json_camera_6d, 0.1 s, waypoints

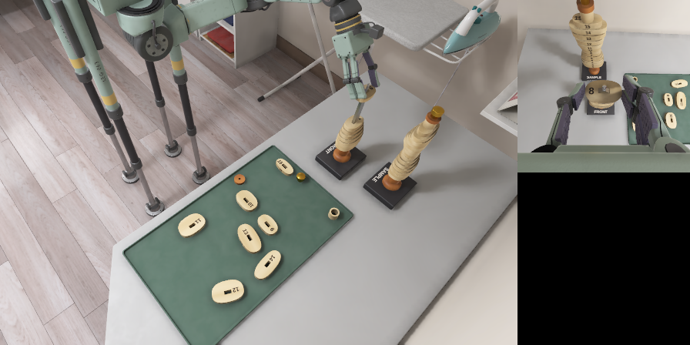R 276 -221 912, 38 85 37, -74 51 -43, 61. Base. Camera 937, 4 -56 -83
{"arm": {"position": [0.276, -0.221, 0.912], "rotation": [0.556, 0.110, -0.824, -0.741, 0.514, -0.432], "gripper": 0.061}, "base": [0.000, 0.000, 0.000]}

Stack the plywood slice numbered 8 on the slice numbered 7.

{"arm": {"position": [0.274, -0.189, 0.960], "rotation": [0.556, 0.111, -0.824, -0.742, 0.513, -0.432], "gripper": 0.053}, "base": [0.000, 0.000, 0.000]}
